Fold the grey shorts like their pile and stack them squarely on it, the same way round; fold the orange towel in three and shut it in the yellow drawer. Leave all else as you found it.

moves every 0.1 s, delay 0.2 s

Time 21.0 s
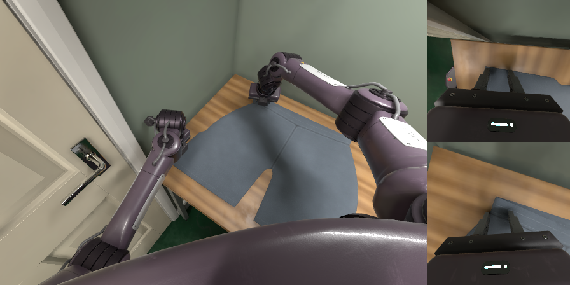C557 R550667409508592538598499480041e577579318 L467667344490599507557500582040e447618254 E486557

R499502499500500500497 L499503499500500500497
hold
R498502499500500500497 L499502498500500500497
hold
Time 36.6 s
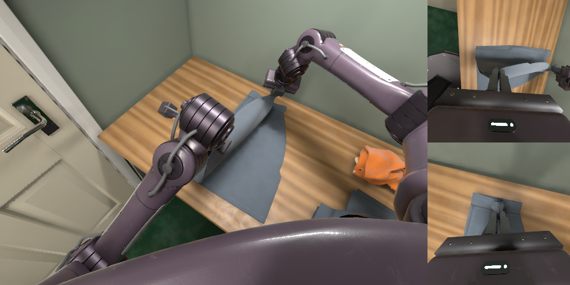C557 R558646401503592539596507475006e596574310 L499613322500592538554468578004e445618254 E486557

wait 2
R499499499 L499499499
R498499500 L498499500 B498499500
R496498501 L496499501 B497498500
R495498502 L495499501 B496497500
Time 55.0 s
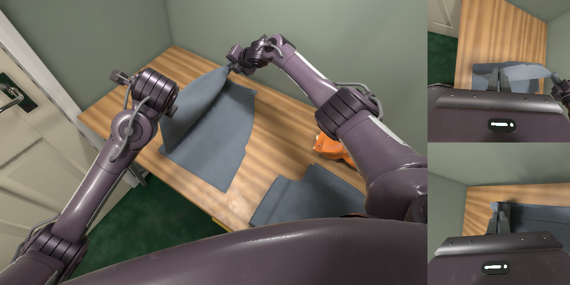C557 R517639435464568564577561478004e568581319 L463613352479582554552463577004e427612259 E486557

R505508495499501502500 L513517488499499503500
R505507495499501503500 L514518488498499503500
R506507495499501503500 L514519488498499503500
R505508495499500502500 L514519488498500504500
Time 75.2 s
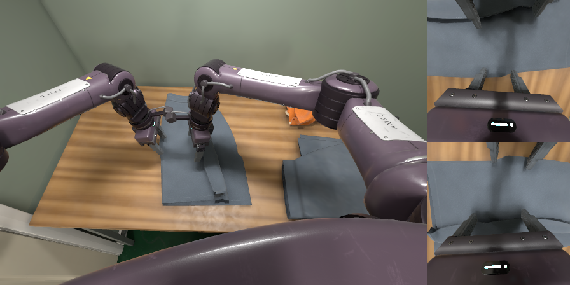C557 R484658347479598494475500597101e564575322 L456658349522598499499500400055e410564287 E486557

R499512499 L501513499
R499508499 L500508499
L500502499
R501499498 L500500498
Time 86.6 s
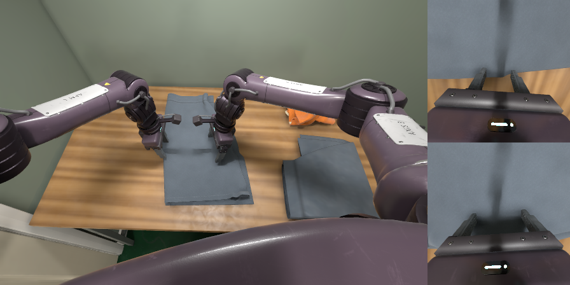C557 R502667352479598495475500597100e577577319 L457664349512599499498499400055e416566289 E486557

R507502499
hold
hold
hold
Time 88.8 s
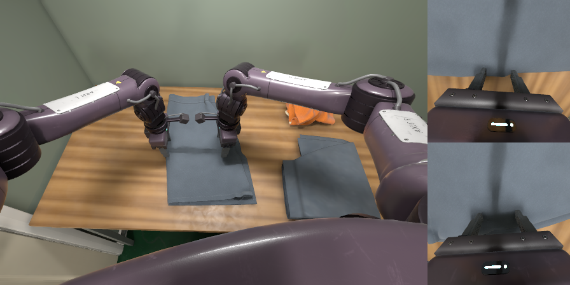C557 R509663352490600499485500599074e578574319 L459664350504600500504500400055e420566291 E486557

R509501499500503496495e497495503 L501500498500500501500
R509502499500503496500e496493504 L501500499500500502500
R508503499501503497493e497494503 L501501499
R510504499501503497500 L500501499500499501500
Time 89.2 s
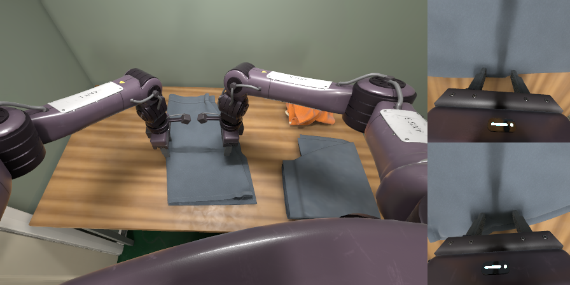C557 R512663352495600499490500600062e578573320 L460664350502600500504500400055e422566292 E486557

R510504499500503497500 L500501498
R506503499500502498500 L500500498501500501500
hold
hold
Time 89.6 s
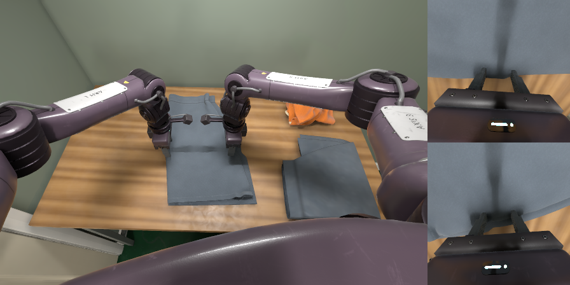C557 R516665352499600500495500600055e578572320 L460665350500600500504500400055e423566292 E486557

hold
hold
R500500499 L500500499
R500501499 L500501499
R500502498 L500501498
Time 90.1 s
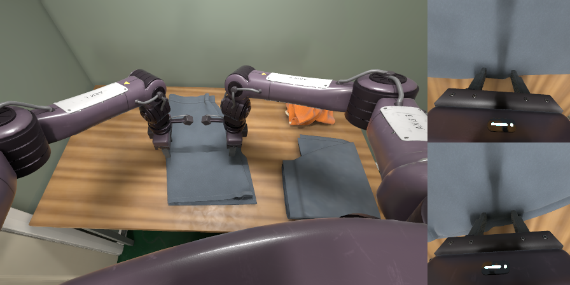C557 R517666352500600500496500600055e578572320 L460665350500600501504501400055e423566292 E486557

R499502498 L499501498
R499502499 L499501498
R500502499 L499501498
L499501498
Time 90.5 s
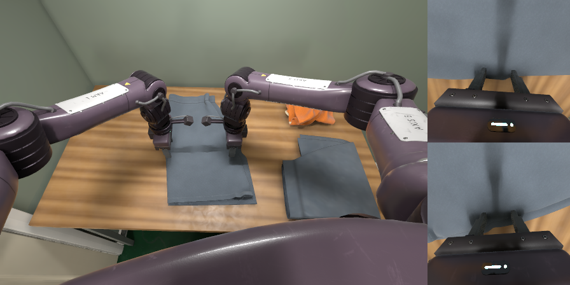C557 R517667352500600500496500600055e578572320 L460666350500600501504501400055e424567292 E486557

R500501499 L499501499
R500502499 L499501499
L499501498
L499501498
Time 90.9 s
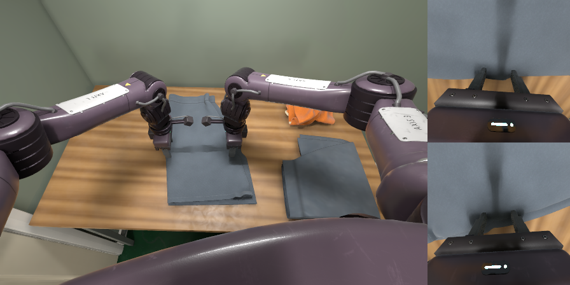C557 R517667353500600500496500600055e578573320 L460666351500600501504501400055e424567293 E486557

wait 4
R500502498 L499501498
hold
L499501498499500500500
R500503499
L499501498
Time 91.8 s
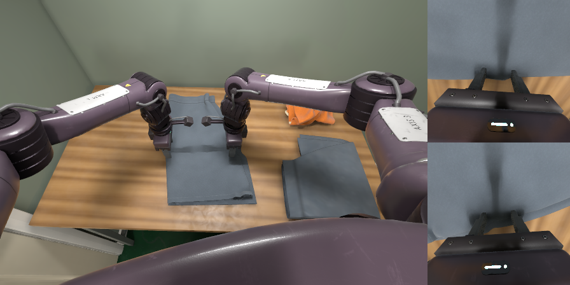C557 R517667353500600500496500600055e578573320 L460667350500600501504501400055e424567292 E486557

R500502498500500500493 L499501498500500500492
hold
L499502499
hold
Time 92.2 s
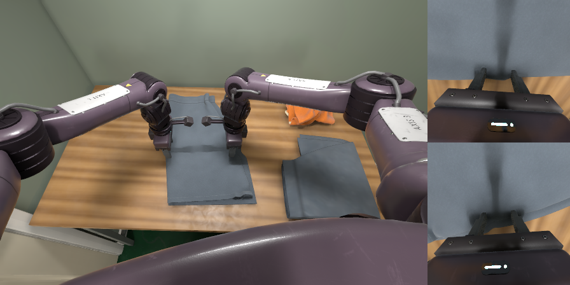C557 R517667353500600500496500600055e578573320 L460667351500600501504501400055e424567293 E486557

L499501498
R500502499500500500497
R500503499500500500490 L499501498499500500492
hold
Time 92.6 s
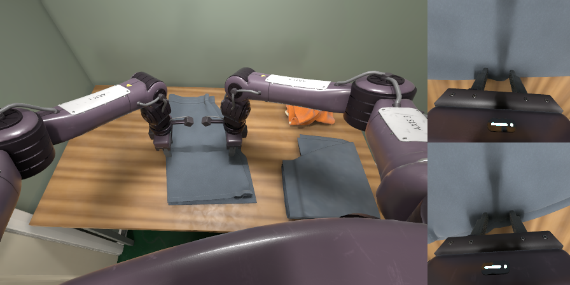C557 R517667353500600500496500600048e578573320 L460667351500600501504501400048e424568293 E486557

L499501498500500500497
R500502499 L499502498
R500502499500500499493 L499502498500499500494
hold
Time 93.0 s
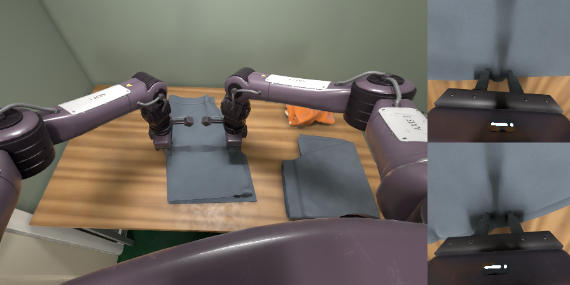C557 R517667353500600500496500600039e578573321 L460667351500600501503501400038e424568293 E486557

hold
R501502499500500500497
R501502499500500500490 L499501498499500500490
L499502498
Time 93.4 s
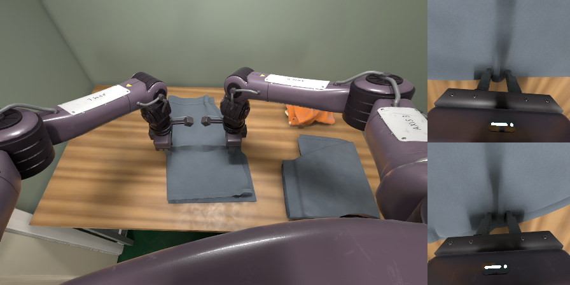C557 R517667353501600500496500600033e577573321 L460667351500600501504501400033e424568293 E486557

hold
R500503499
R500503499500500500492 L499502498500500500492
hold
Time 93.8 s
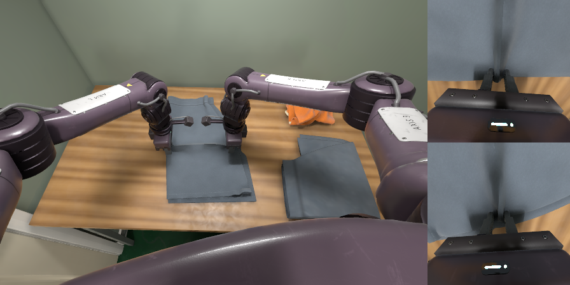C557 R517667353500600500496500600024e578573321 L460667351499600501504501400024e425568293 E486557

hold
hold
R501503498500500500492 L499502498500500500491
hold
R501503499500500499494 L498502499499500500494
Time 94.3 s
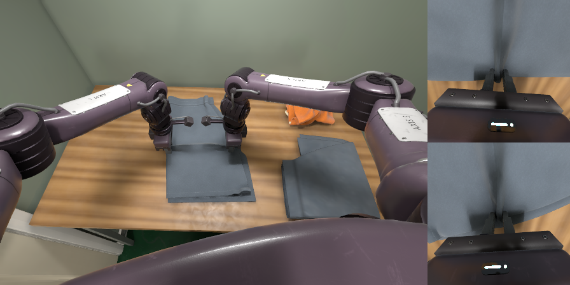C557 R517667353500600500496500600017e577573321 L460667351499600501504501400018e425568293 E486557

R501503499500500499494 L498502499499500500494
R501503498500500500495 L498503499500499500494
R501503498500500500495 L498502499500499500494
R501503498500500499495 L498502499500500500494
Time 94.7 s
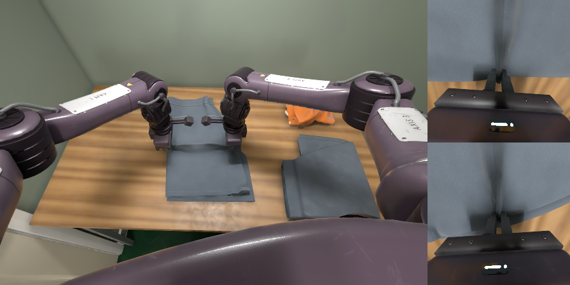C557 R516667353500600500496500600009e577573321 L460667351500600500503500400011e425568293 E486557

L498503499500500500495
hold
L498503498
hold
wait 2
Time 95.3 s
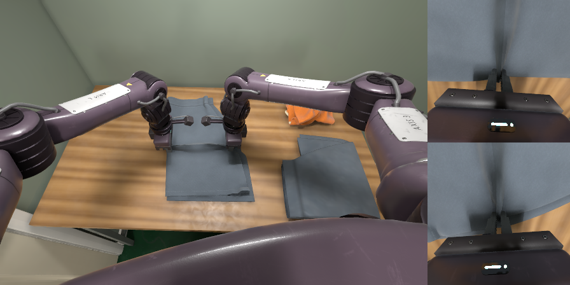C557 R516667353500600500496500600009e578573321 L460667351500600500504500400008e425568293 E486557

hold
R501499498 L498499498
R501495498 L498495498
R501491498 L498490499
R501488498e500490503 L498485499
R501485499e499485505 L499483498
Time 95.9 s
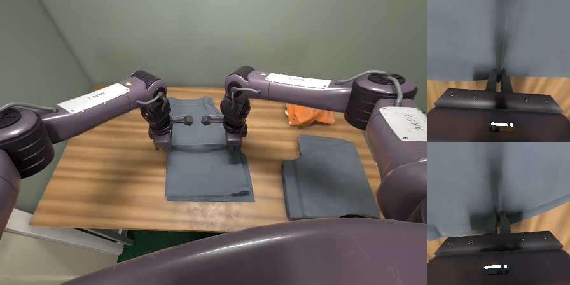C557 R517666352500600500496500600005e578572320 L460666350500600500504500400008e424567293 E486557

R500483499e499483505 L499484498
R500483498e498483505 L499483499
R500483499500500500490e498484504 L499483498
R500484499e499485503 L499484498
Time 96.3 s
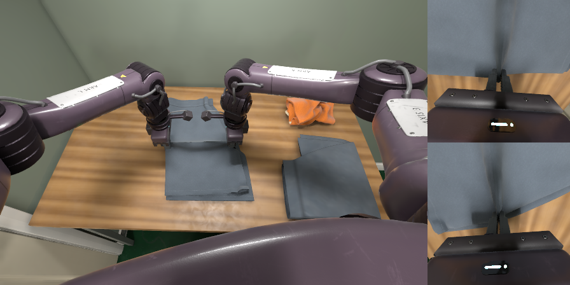C557 R517661352500600500496500600004e579566321 L460660350500600500504500400008e422564292 E486557

R500485498e498487503 L500485498
R500487499e496491503 L500488498
R500490499e497491502 L499490499e502492502
R499494499 L499494499e503493502
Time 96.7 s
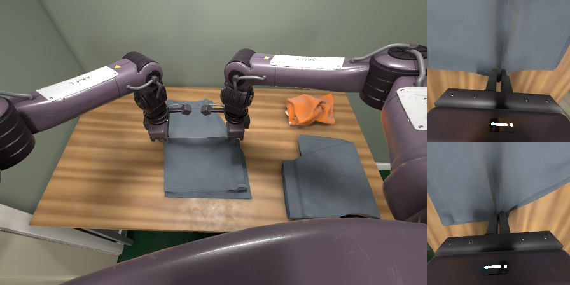C557 R517653352500600500496500600004e580560323 L460652350500600500504500400008e420560292 E486557

hold
hold
hold
hold
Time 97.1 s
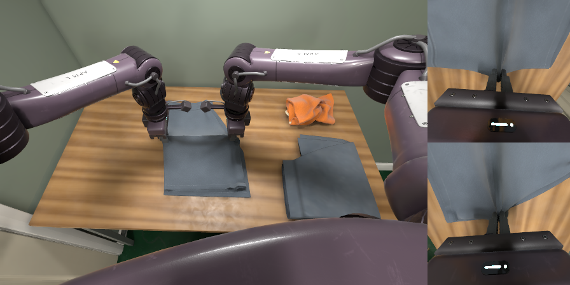C557 R517650352500600500496500600004e580557323 L460650350500600500504500400008e420558293 E486557

R500499498
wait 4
R500504499 L499504498
R500508499 L499508498e504502500
R500509498 L500510498e506500501
R500508499 L500509499e507500502
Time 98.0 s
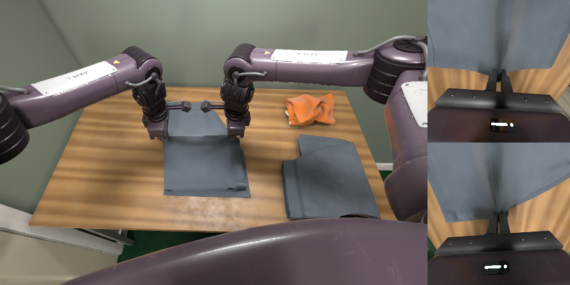C557 R517651352500600500496500600004e580557323 L460651350500600500504500400008e420558293 E486557

R500507499 L500508498
R500506499 L499506498
R499503499 L499504498
R499502498500500500514 L499503499
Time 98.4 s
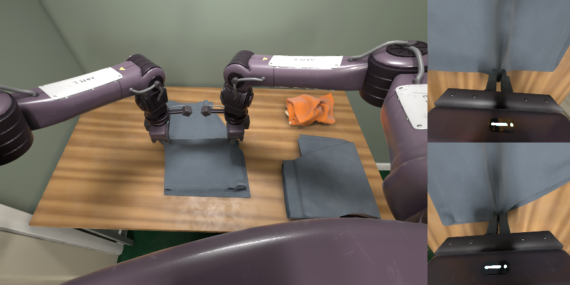C557 R517655352500600500496500600004e579559323 L460655350500600500504500400008e421558293 E486557

L499502499
hold
R500499499
R500499499 L500499498
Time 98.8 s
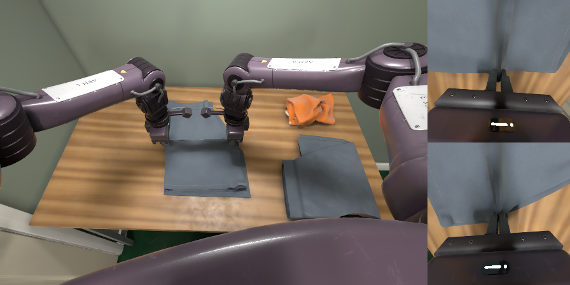C557 R517657352500600500496500600006e579560323 L460657350500600500504500400008e422559293 E486557

hold
R500499499500500500517
hold
L500500498
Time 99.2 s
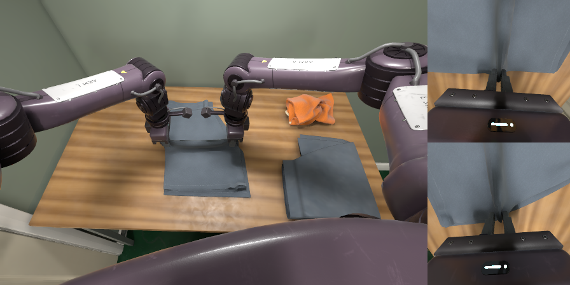C557 R517657352500600500496500600024e579560323 L460657350500600500504500400008e422559293 E486557

hold
R499499499500500500518
hold
hold
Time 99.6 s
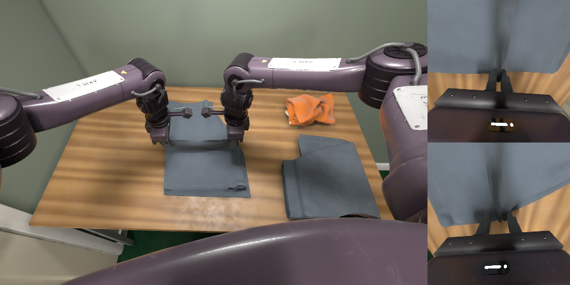C557 R517657352500600500496500600041e579560323 L460657350500600500504500400008e422559293 E486557

R500499498 L499500499
R500499498501500500517
hold
L500499498
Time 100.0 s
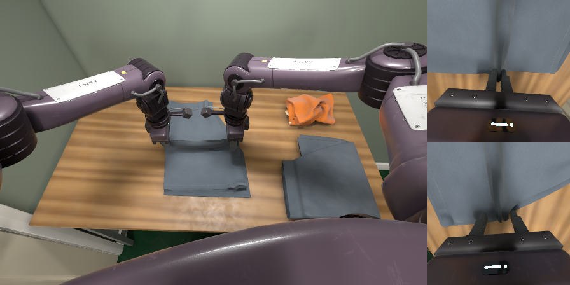C557 R517657352500600500496500600059e579560323 L460657350500600500504500400008e422559293 E486557

hold
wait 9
R498500502500500500505
R497502504500500500510
R497503504
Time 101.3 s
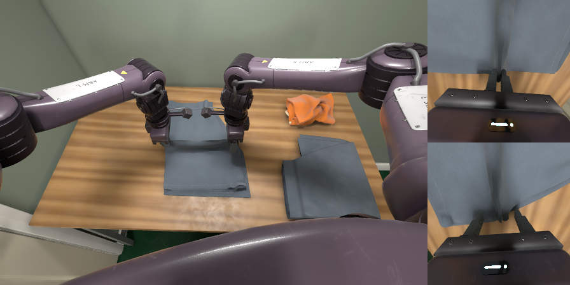C557 R517657352500600500496500600070e579560323 L460657350500600500504500400008e422560293 E486557

R497503503499501500500
R498503501
R498503500
R499504500
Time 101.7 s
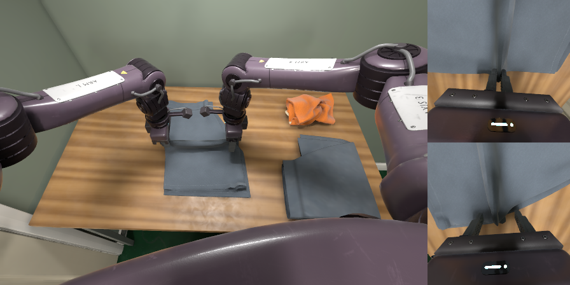C557 R516658354500600499496501600078e577561324 L460657350500600500504500400008e422560293 E486557

R499505499
R499505499
R499506500
R499507500
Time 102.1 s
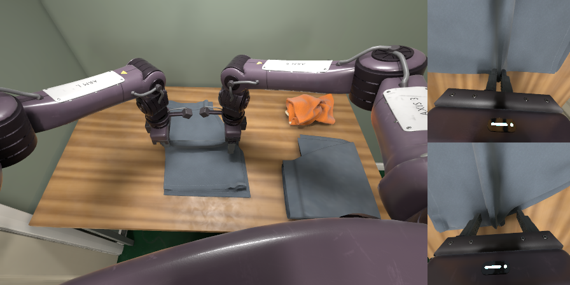C557 R515660355500600499497501600080e575562324 L460657350500600500504500400008e422560293 E486557

R499507499
R500507499
R500507499
hold
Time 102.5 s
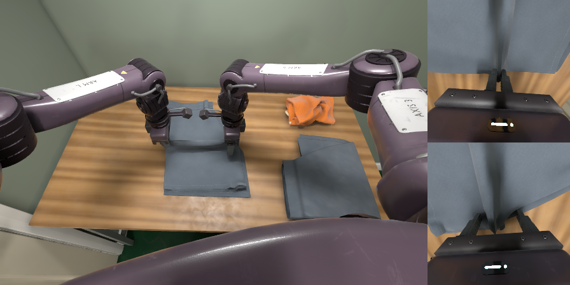C557 R515664355500600499497501600080e574563324 L460657350500600500504500400008e422560293 E486557

R499501498
hold
hold
hold
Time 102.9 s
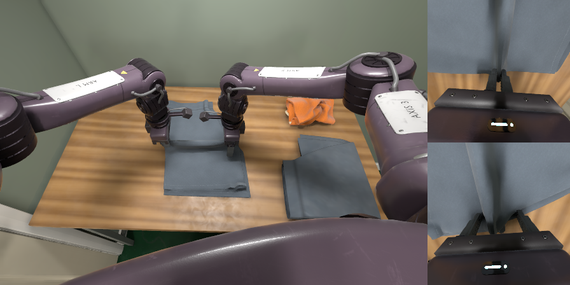C557 R515666355500600499497501600080e574565324 L460657350500600500504500400008e422560293 E486557

hold
R500500499
R500501499
R500502499
R500503499
R500503499
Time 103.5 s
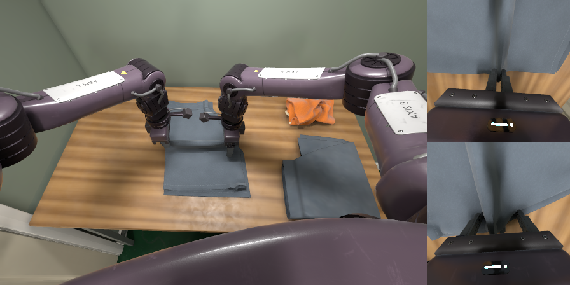C557 R515667355500600499497501600080e574565324 L460657350500600500504500400008e422560293 E486557

R500503499
hold
R500502499
hold
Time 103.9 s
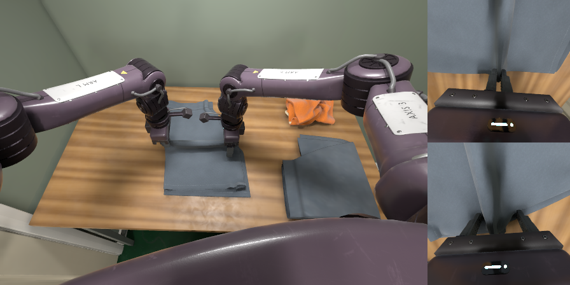C557 R515667356500600499497501600080e573565324 L460657350500600500504500400008e422560294 E486557

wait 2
R500502498501500500492
hold
R500502499
hold
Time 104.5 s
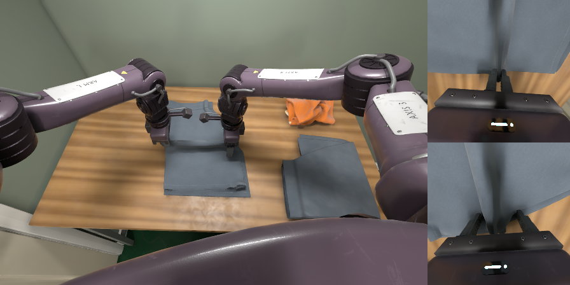C557 R515667356500600499496501600080e573565324 L460657350500600500504500400008e422560293 E486557

R500502499500500500490
hold
hold
hold
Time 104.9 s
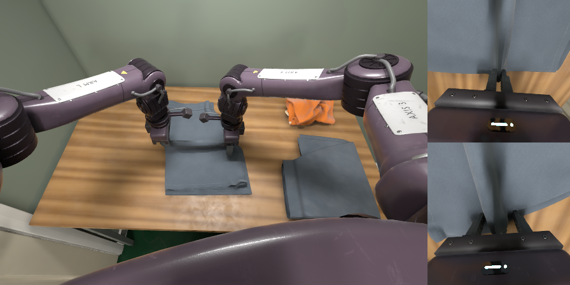C557 R515667356500600499496501600063e573565324 L460657350500600500504500400008e422560294 E486557

R501502499501500499490
hold
hold
hold
R501502499500500500491
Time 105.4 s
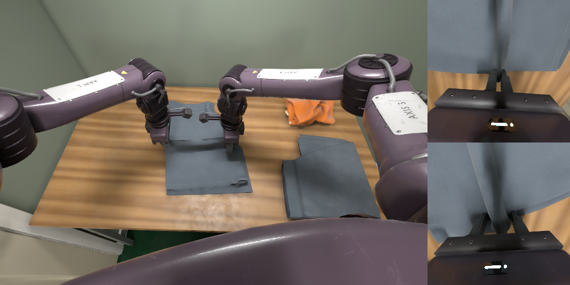C557 R515667356500600499496501600053e573565324 L460657350500600500504500400008e422560293 E486557

hold
hold
hold
R501502499501500500490
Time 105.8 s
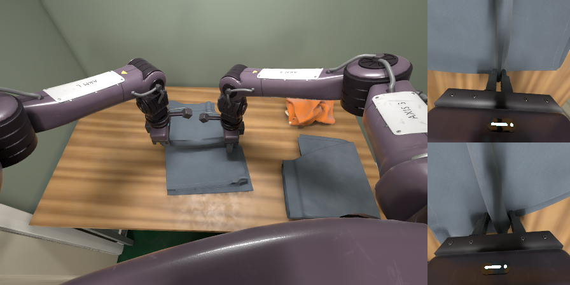C557 R515667356500600499496501600045e573565324 L460657350500600500504500400008e422560293 E486557

hold
hold
hold
R501503499500500500490
hold
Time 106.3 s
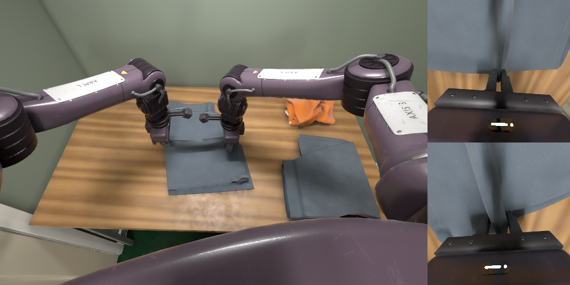C557 R515667356500600500496500600036e573565324 L460657350500600500504500400008e422560293 E486557

R501502499
hold
R501503499500500499492
hold
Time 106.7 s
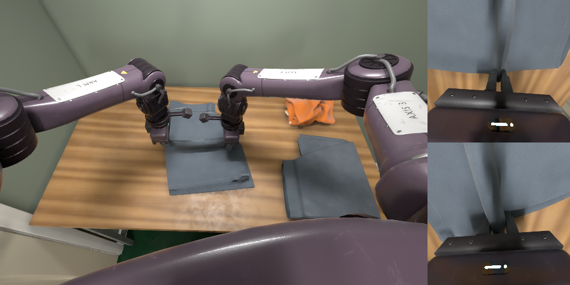C557 R515667356500600499496501600027e573565324 L460657350500600500504500400008e422560294 E486557

hold
R501502499
R501502499501501500490
hold
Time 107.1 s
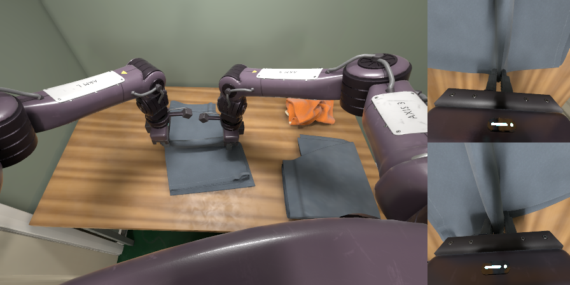C557 R515667356500600499496501600021e573565324 L460657350500600500504500400008e422560294 E486557

R501503498500500500497
hold
R501502499500500500494
R501502499500500500494
R502503499500500500495
